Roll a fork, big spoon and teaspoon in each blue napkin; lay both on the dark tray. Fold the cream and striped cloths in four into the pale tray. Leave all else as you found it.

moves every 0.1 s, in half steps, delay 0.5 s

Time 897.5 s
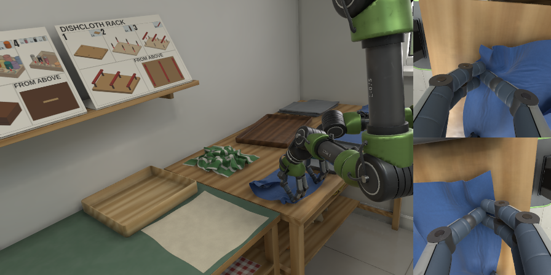C521 R581653519502600498569497428000t500496646i512507647m488505648e676586489 L554653492501600498430502572000t500506646i512496648m488491647e581586396

hold
R499494503 L499494503
R497486504 L497486504499498498500
R492474507499500498500 L496476509
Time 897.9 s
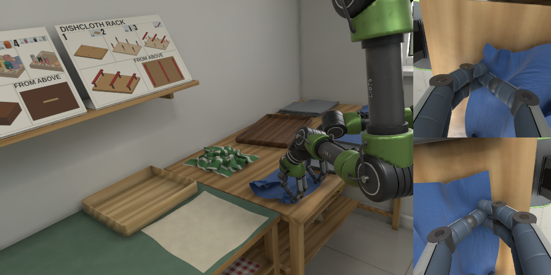C521 R582654519502600498569497428000t500498644i512503646m488503646e676586489 L554654491502600498430503572000t500503644i512499646m488495646e581586396

R490464508497500499500 L492466511498500497500
R487458510496500497500 L492460514498500497500
R486454512496500497500 L488454516498500497500
R485454515495500496500t500498500i500499500m500499500 L485454518495500496500t500495498i500503498m500504498
R482452517494500494500 L484452520493500495500
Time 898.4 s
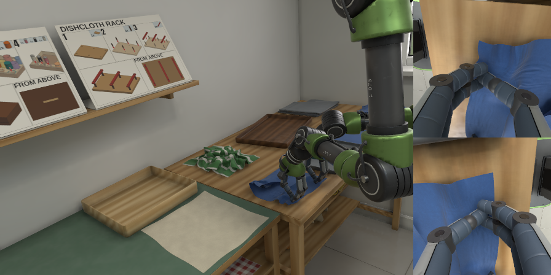C521 R582653519502600498570497428000t500498644i512503646m488503646e676586489 L554653492502600498430503572000t500503644i512499646m488497646e581586396

R481454520493500492500i500499500m500499500 L480454522492500493500
R478456522492500493500m500499500 L479456523491500491500t500496498i500503498m500503499
R477458524491500491500t500501500i500499499 L476458523491500491500t500499500i500501499m500501500
R476462527491500491500 L475462525491500491500t500500501
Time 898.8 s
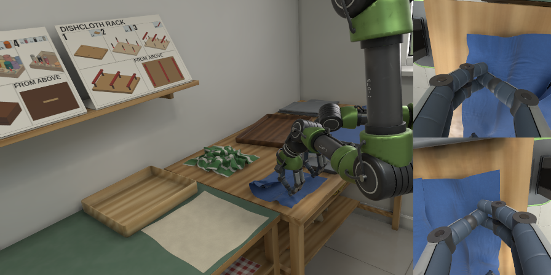C521 R580647520503600496569495428000t500498644i512503646m488503646e674586489 L552647494504600497430505571000t500503644i512499646m488497646e581586399

R474466528491500491500 L473466526491500491500t500501500i500501500m500501500
R474470531491500491500 L471470530491500491500i500501500
R471472530491500491500i500499500 L471472530491500491500i500501500m500501500
R471476530492500490500 L471476530491500491500m500501499
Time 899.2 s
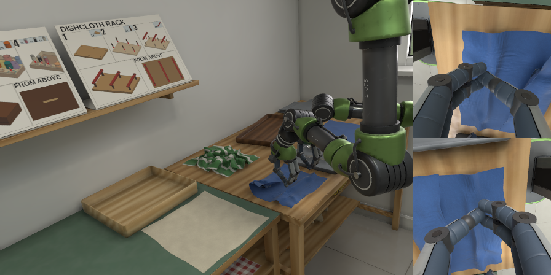C521 R577640523507600493569490428000t500495645i512504647m488504647e668587490 L549640497507599493430510571000t500503644i512497646m488496646e580587405

R475480525493500492500 L475480525493500492500t500499499i500501499
R479486521494500494500 L479486521494500494500t500498500m500502499
R488490511t500501500m500500499 Lt500497499i500502499
Rt500501500 L496496505
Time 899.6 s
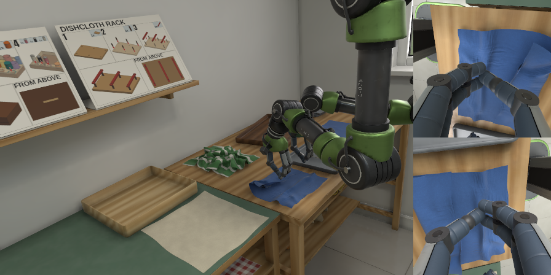C521 R572634528511599488568483429000t500495645i512504647m488504647e658588493 L545634501512598488431517570000t500505645i512496647m488496647e577588415

Rt500500499 Lt500498500
Rm500499500
Rt500501500i500499499 Lt500499500i500501500
R500500500t500502500i500498499m500498500 Lm500501500
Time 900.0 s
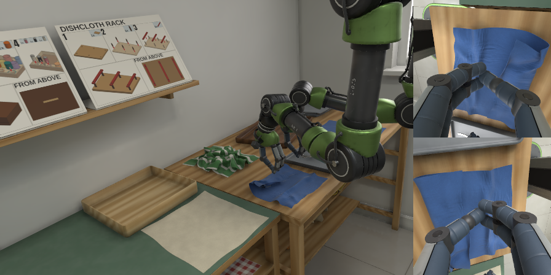C521 R568631532516597483568477430000t500495645i512504647m488504647e650588496 L540631506517597484432523570000t500505645i512496646m488496646e574588423

Rm500498499 Lt500500499
Rt500501500i500499500m500499500
Rt500500499
Rt500500499 Lt500499500
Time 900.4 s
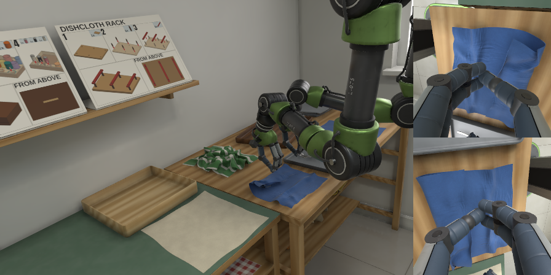C521 R567630533517597482567476430000t500495645i512504647m488504646e648588497 L540631507517597483432525569000t500504645i512496646m488496647e573587425

Rt500500499i500499499 Lt500498500m500502499
Rt500501500m500499499
Rt500502500i500499499m500499499 Lt500499499m500501499
Lt500499500
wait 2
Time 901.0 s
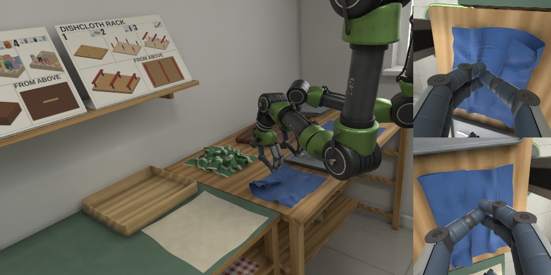C521 R567630533517597483567476430000t500495645i512504647m488504647e648588497 L540631507517597483432524569000t500505645i512496647m488496647e573587425

Rt500501500
Lm500501500
hold
Lt500500499
Rt500500499i500499500 Li500500499
hold
Lt500498499i500501499m500502499
Rt500502499i500498499 Li500502500
Rm500498499 Lm500502499
Li500502499
Lt500498500i500502499
hold
hold
Lt500499500i500501500m500501500
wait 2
Lt500500499i500501500m500501500
Lt500500499
Li500501499m500501499
Lt500499500
Lt500498500i500501499m500501499
Li500502499m500502499
Li500501499m500501499
hold
